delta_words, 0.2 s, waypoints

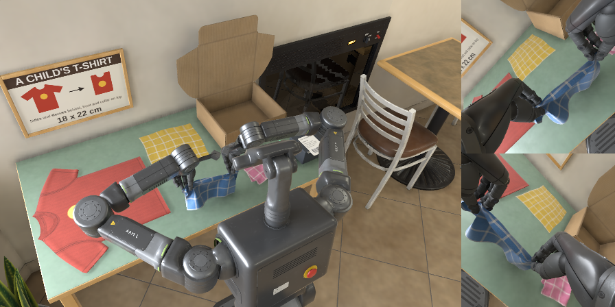R 48 1030 938, 10 98 -17, -64 19 74, 0, tips 15 37 125, 21 49 125, 4 50 125, -13 47 122, -28 49 110. L -101 1029 853, 10 98 -17, 29 -19 -94, 0, tips 15 -39 126, 21 -52 126, 4 -49 127, -13 -47 122, -28 -49 109. Base. Camera 1157, 3 71 70, 100 -4 0

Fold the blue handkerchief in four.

R left 6 down 13 away 9 tipaway 0t503530486i498483493m501492496r500500500l500500500 L left 5 down 12 away 8 tipaway 0 open 1t502483494i499509497m501506497r500500500l500499501 B500500500
